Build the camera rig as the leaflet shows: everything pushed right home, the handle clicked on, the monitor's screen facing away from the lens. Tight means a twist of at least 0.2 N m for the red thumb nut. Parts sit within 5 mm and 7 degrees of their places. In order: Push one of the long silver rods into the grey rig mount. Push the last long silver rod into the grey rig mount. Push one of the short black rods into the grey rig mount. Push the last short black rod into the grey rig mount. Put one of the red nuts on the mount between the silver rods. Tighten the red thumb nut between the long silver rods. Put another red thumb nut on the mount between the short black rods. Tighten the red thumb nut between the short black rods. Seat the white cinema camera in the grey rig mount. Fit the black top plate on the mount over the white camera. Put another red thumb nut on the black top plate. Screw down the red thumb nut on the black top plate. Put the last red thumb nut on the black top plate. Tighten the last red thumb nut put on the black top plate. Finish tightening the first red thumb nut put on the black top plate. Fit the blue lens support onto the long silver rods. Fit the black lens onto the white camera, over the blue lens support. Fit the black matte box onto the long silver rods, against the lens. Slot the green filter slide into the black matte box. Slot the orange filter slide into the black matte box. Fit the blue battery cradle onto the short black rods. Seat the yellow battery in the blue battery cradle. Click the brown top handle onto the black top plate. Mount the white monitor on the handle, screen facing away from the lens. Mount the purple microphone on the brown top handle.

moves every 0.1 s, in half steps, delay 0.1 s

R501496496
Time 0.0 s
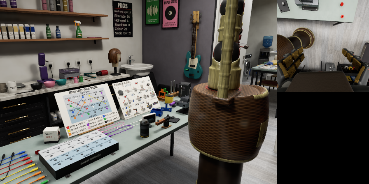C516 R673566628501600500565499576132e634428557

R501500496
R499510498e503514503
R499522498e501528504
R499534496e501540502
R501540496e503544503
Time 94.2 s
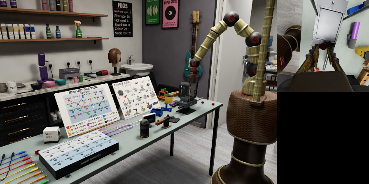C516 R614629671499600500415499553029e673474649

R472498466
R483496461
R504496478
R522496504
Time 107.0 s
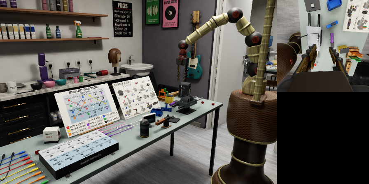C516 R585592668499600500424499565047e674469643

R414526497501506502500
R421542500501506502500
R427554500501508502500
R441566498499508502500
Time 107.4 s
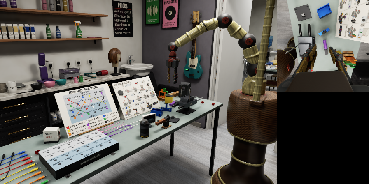C516 R566598667500600501428500569047e657479645

R454572499499506502500
R471570500501506504500
R484566501501506504500
R496554499
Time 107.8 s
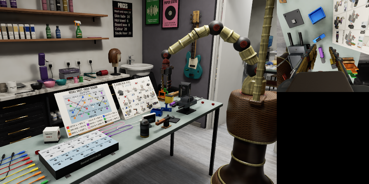C516 R554613667500600500431500573047e645490647

R502542499501502502500
R504526501501502502500
R504514501
R502504501
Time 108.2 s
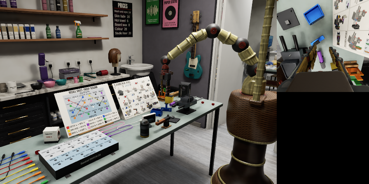C516 R553623667499600500433499574047e641495648

hold
hold
hold
B500501500
B500504500
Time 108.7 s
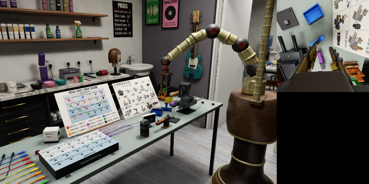C516 R553624667499600500433499574047e641496648

B501508500
B501512500
B501516500
R504496499 B502520500
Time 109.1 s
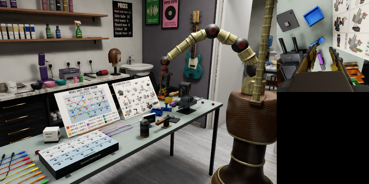C516 R551624665499600500433499574047e638496645

B503525500
B503529501
B503532501
B503535500
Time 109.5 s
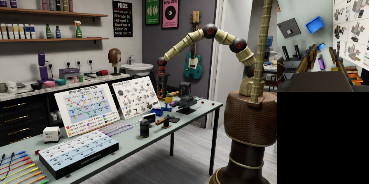C516 R543624657499600500433499574047e631496638

B503539500
B503543500
B504546500
B505549501
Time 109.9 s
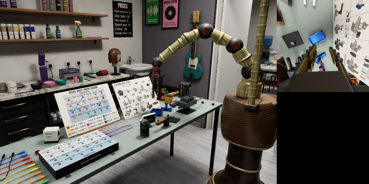C516 R532624645499600500433499574047e619496626

B505552501
B505555500
B505557500
B505559501
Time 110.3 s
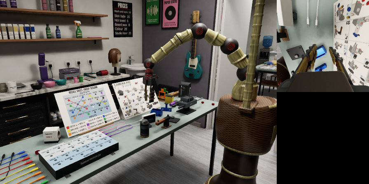C516 R515624629499600500433499574047e602496610

B505561501
B505563501
B506565500
B506566500
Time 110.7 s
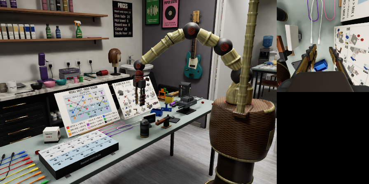C516 R496624610499600500433499574047e584496591

B506567501
B506568501
B506569500
B506569500
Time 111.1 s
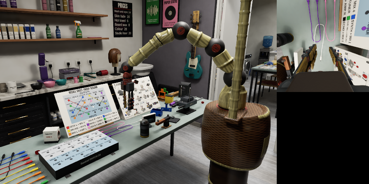C516 R472624586499600500433499574047e557496565

B506569501
B506568501
B506568501
B506567501
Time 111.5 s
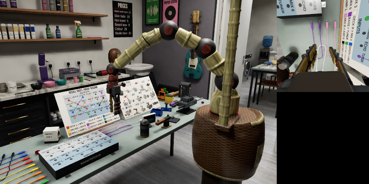C516 R451624565499600500433499574047e536496544

B506566500
B506565500
B506564500
B506562501
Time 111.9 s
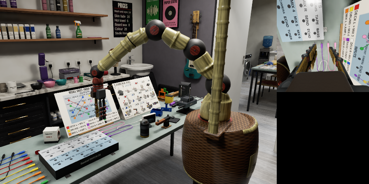C516 R430624544499600500433499574047e515495524

B505560501
B505558501
B505555500
B505553500
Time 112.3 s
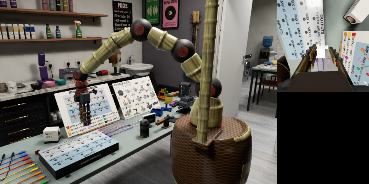C516 R414624527499600500432499574047e502495510

B504550500
B504547500
B504544501
B504540501
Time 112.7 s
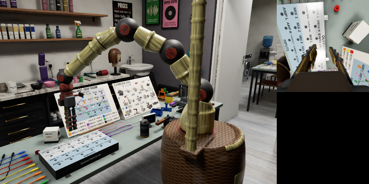C516 R398624512499600500432499574047e486495494

B503537500
B503533500
B503529500
B502526500
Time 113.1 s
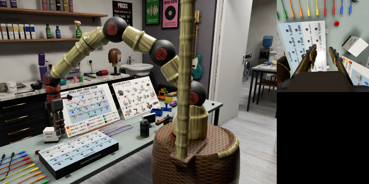C516 R385624499499600501432499574047e472495480

B502522500
B502517500
B501513500
B500510500
